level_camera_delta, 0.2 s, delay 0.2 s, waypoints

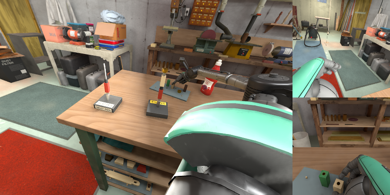R 245 341 739, -49 82 29, 52 1 85, 17, tips 15 24 124, 15 69 126, 7 43 74, -10 40 66, -21 39 59. L -344 86 112, 10 66 75, 95 15 -27, 96, tips 15 12 123, 21 -106 124, 4 -106 125, -13 -107 122, -28 -104 102. Base. Head -52 30. Camera 1321, 5 56 83, 100 -9 0

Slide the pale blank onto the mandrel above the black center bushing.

R500506499500500500499t500502500i500498500m500500500r500500500l500500500 L500500500 B500500500 E500500
